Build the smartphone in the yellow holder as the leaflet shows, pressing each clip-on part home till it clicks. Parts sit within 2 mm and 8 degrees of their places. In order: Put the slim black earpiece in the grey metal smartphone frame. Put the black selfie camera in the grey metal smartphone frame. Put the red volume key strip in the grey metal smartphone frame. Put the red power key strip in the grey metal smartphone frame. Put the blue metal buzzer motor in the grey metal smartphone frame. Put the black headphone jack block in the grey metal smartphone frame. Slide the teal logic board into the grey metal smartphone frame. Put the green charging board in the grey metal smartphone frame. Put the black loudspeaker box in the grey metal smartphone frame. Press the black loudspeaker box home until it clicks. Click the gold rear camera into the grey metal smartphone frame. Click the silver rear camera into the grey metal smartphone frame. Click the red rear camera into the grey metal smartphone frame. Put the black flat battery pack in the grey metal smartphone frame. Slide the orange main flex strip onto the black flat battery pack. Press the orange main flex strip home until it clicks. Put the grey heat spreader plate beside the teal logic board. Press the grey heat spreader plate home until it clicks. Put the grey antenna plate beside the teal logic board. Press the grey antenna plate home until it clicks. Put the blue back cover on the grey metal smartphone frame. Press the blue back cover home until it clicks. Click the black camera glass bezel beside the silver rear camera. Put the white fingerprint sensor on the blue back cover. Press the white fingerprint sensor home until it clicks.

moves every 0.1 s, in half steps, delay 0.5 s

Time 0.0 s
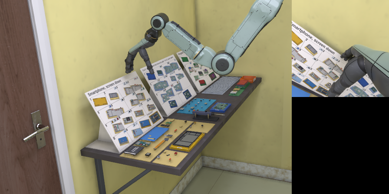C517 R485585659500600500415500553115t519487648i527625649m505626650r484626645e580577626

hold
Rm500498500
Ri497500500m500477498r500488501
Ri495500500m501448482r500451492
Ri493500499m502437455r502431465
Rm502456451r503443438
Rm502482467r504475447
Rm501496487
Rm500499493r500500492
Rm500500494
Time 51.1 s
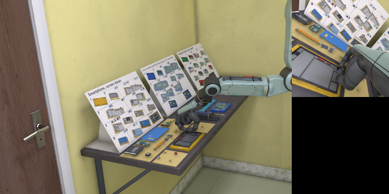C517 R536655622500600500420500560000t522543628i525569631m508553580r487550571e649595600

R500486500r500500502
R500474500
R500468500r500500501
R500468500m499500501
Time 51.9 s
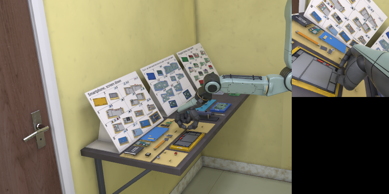C517 R536650622500600500420500560000t522543629i525570631m508552589r487548579e649595600

hold
hold
hold
Rt500496505i498506507
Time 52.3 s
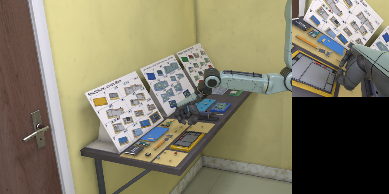C517 R536646622500600500420500560000t522543628i525570631m507552590r487548579e648595600

Rt500483516i496523517
Rt499462520i495542518
Rt499457513i497542509
Rt500466503
Rt498481498i500512497
hold
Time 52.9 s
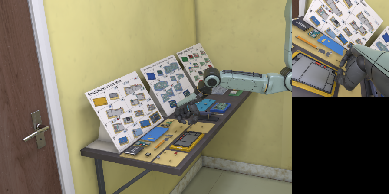C517 R536646622500600500420500560001t522542630i524571633m507552590r487548580e648595600

hold
hold
R491498497500498500500t500501500i500499500
R479496494t500505501i500495500
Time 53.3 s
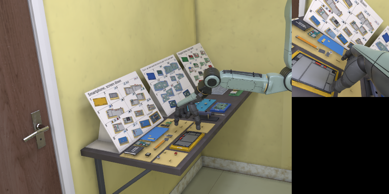C517 R536646622500600500420500560072t521495649i519620650m507552590r487548580e648595600

R465494487500496500500t500508501i500493500
R449494482500494500500t500510501i500494499
R432496474500494500500t500510500
R420496470500492500500t500510500i500495499
R413498467501490502500t500510500i500493500
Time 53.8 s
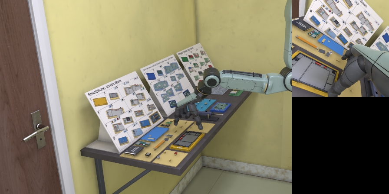C517 R536646622500600500420500560079t520488648i519619650m507552590r487548580e648595600

R409498467499490502500t500511500i500491500
R409500467498490501500t500510500i500490500
R411500468500492500500t500510500i500490500
R418502470501492502500t500509500i500489500
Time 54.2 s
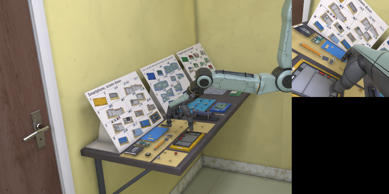C517 R525645618501600500418500557062t520500649i519609650m507552590r487548580e637594600

R425502472499492502500t500509500i500494500
R439504477499494502500t500508500i500495500
R453504483499494502500t500503500i500495500
R467506489t500499500i500499500
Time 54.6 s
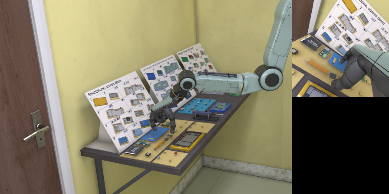C517 R505645611501600500414501551044t520513649i519599650m507552590r487548580e619590600

R479506494501498502500t500503499i500494499m500500499r500500499
Rt500501500i500498500m501500500r500500501
Rt500502500i500497500r499500500
R500500500i500501500m500500501r500500501
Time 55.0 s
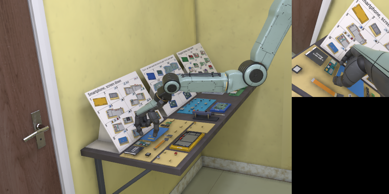C517 R488645605501600500411501546028t520524649i520590650m507552590r487548580e603584598

hold
hold
Ri499500500
R500498500
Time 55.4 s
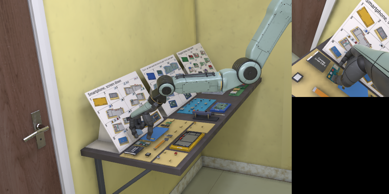C517 R483647603500600500410500544023t520526649i520585650m508552589r487548579e598581597

R500496500
R500496500
hold
hold
hold
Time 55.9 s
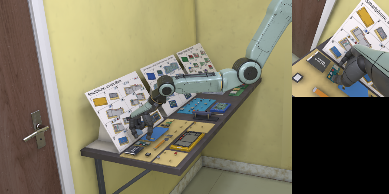C517 R483647603500600500410500544023t520527649i520586650m508552590r487548580e598582597

Rt500496501i500506501
Rt499484502i499514502
Rt500476502i499527501
Rt500469498i500527499
Rt500477496i501518497
Rt500486497i501511497
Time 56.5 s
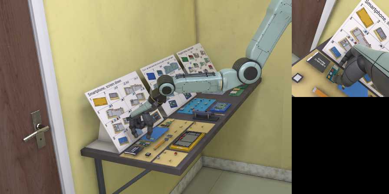C517 R483646603500600500410500544023t520527649i519586650m508552590r487548580e598582597

hold
Ri500507498
hold
R502498501500498500500t500506501i500497500
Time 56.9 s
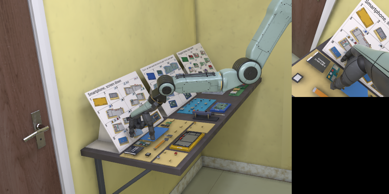C517 R483646603500600500410500544063t519501651i519614651m508552590r487548580e598582597

R509496503500492500500t500510501i500492501
R519496509500484500500t500511501i500490501
R533498513500476500500t500511500i500490500
R541500517500468500500t500510500i500490500
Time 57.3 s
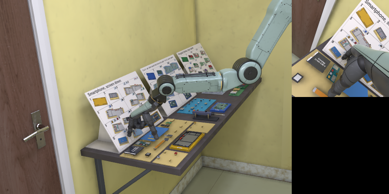C517 R483646603500600500410500544081t519487648i520622649m508552590r487548580e598582597

R545502518500464500500t500510500i500490500
R544502516498464499500t500509496i500490494
R544502516498464499500t500510489i500490488
R542502517500464500500t501510484i501491484
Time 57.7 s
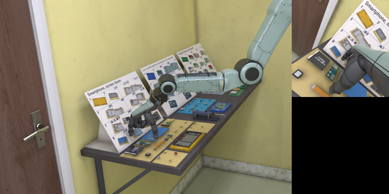C517 R485645604500600500408500538068t520497649i520615650m508552590r487548580e601583598

R543502518500464500500t501507487i502492487
R545502518499464498500t502506491i502491493
R545504518499464498500t501508495i501491497
R543504518499464498500t501510497i501490499
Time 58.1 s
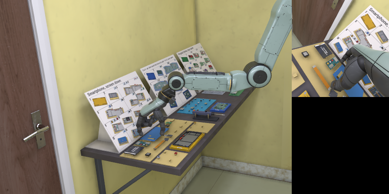C517 R495645607500600500401500513047t520510648i520601648m508552590r487548580e611588602

R542502517499464498500t500509499i501490500
R542502517498464499500i501490501
R544504516498464499500t500505500i501493500
R545504518499464498500t501507500i501495500
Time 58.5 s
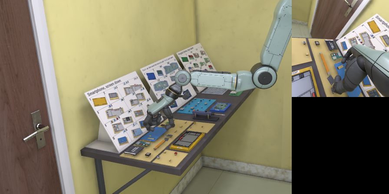C517 R504646611500600500401500485029t521522631i522588631m508552590r487548580e618590605

R543504518499464498500t500508500i500496500
R543504518499464498500t500503500i500499500
R543504518499464498500t500498499i500496499m500500498r500500498
R542506517501464498500t500497500i500499500m500501500r500500499
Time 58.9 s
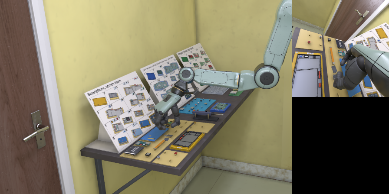C517 R514646614499600500409499459012t522533629i524575631m508552590r487548580e622591607

R542506517501466498500t500502500
R541508517499468498500t500505500m500500501r500500501
R531508512499476496500t500502500
R519508509501484496500t500502499i500498499m500500499r500500499
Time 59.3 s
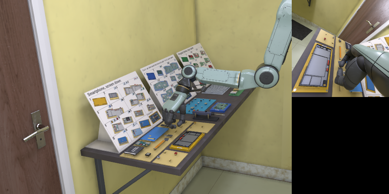C517 R524647618499600500424499435002t522540629i524570631m508552590r487548580e624591610

Rt500502500i500500499m500500501r500500501
Rt500501499i500499499m500500501r500500501
Rt500503499i500497499m500500498r500500498
R500500500500500500500m500499496r500500496
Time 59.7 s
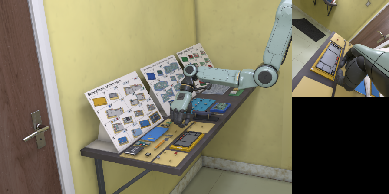C517 R533648622499600500443499418001t522540629i524569631m508553589r487548579e624591612

Rt500500501i500502501m500500499r500500499
R502504499t500500501i500503501m500500502r500500502
R502512499
R500520500
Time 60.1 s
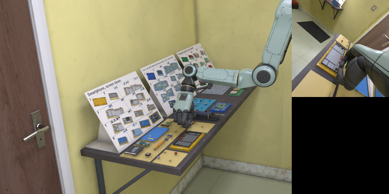C517 R536649623500600500450500414000t522543628i524568630m508552590r487548580e623591613

R500522500
R500518500
R502514499
R502510499
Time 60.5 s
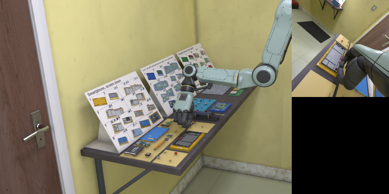C517 R536649623500600500450500414000t522544628i525568630m508552588r487548578e623591613

R500506500
R500504500
hold
R500502500
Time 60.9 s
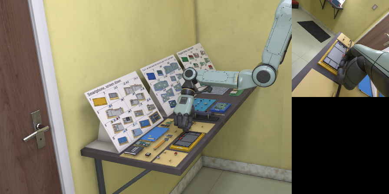C517 R536654623500600500450500414000t522544628i525569631m508552589r487548579e623591613

R499502498500504500500
R499502498500506500500
R501502498500508500500t500499501
R499502498500508500500i499500500
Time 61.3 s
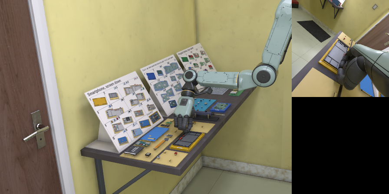C517 R536655623500600500450500414000t522544628i525569631m508552589r487548579e623591613

hold
R500502500
R500498500
R500494500
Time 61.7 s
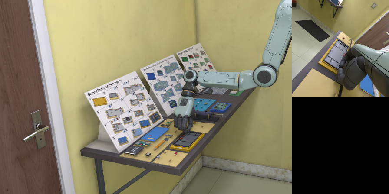C517 R536656622500600500447500415000t522544628i525569630m508552589r487548579e624591612

R500490500
R500488500
R500492500
hold
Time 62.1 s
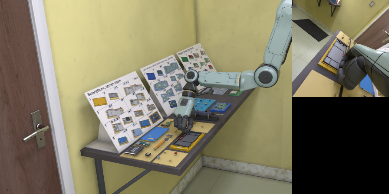C517 R536655622500600500445500417000t522544628i524569630m508552589r487548579e625591612

hold
R500488500
R500476500
R500472500
